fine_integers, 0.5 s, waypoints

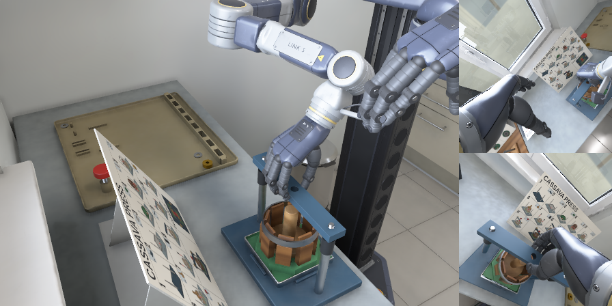R 434 186 206, 0 1 -100, 99 -13 0, 31, tips 16 24 124, 22 70 126, 4 70 125, -12 70 121, -28 66 109. L 446 375 471, 0 0 -100, -88 48 0, 96, tips 15 12 123, 21 -106 124, 4 -106 125, -13 -107 122, -28 -104 102. Base. Camera 887 595 725, -48 -65 -59, -80 59 -1
43359,18631,20579,-23554,-20696,-13,3103,1561,2383,12428,2203,6967,12575,395,7005,12508,-1210,6971,12117,-2760,6618,10921,44614,37455,47078,16018,-26998,-41,9600,1504,1200,12308,2110,-10567,12423,401,-10621,12530,-1254,-10690,12154,-2815,-10437,10222,0,0,0

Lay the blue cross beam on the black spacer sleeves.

43413,18584,19390,-23560,-20686,-21,1610,1583,4284,11924,2152,5865,12319,429,6542,12341,-1209,6692,12079,-2751,6603,10919,44610,37404,47143,16016,-27007,-38,9600,1504,1200,12308,2111,-10567,12423,401,-10621,12530,-1254,-10690,12154,-2815,-10437,10222,9,9,3
